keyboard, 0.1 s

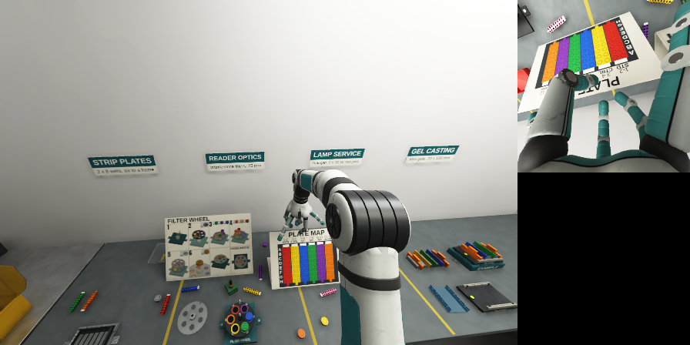R 173 589 612, 0 100 -1, -41 1 91, 37, tips 0 -27 147, 112 -37 129, 16 22 147, -16 21 147, -113 -37 129. Base. Head -6 27. Camera 1714, 0 45 89, 100 0 0

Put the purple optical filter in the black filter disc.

> a4 f2 w23
